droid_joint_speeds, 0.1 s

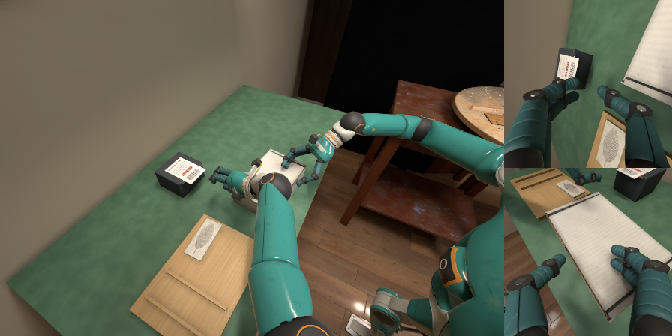R joints 74 63 -37 107 -98 53 -98, 590 -85 90, 40 67 -62, 87 -49 3, 67, tips 0 -43 145, 12 41 147, -12 42 147. L joints 119 55 -92 91 -135 51 -82, 737 101 113, 80 -11 -59, -59 -26 -76, 26, tips 0 22 146, 12 -21 146, -12 -21 146. Torso joints 383. Base. Camera 421 409 641, 38 -57 -73, -81 -58 2

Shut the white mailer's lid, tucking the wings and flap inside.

[0.00, 0.00, 0.00, 0.00, 0.00, 0.00, 0.00, 0.48, 0.000, 0.000, 0.000, 0.000, 0.000, 0.000, 0.000, 0.000, 0.000, 0.03, -0.46, -0.19, -0.53, -0.34, 0.27, -0.14, 0.79, 0.000, 0.000, 0.000, 0.000, 0.000, 0.000, 0.000, 0.000, 0.000, 0.001, 0.000, 0.000, 0.00]
